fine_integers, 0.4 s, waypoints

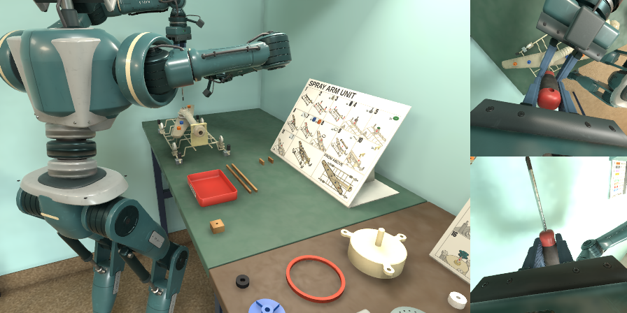R 459 -53 284, 20 98 -5, -98 20 -1, 28. L 459 -51 317, 0 1 -100, -100 -2 0, 31. Base. Camera -594 -688 466, 85 33 -42, 36 -93 0
45900,-5321,28389,-10991,13313,10369,2780,45922,-5109,31655,-22403,21909,109,3133,0,0,0

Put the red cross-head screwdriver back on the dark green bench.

45915,-5326,28412,-10998,13291,10374,0,45921,-5108,31756,-22401,21910,104,5233,4,4,0
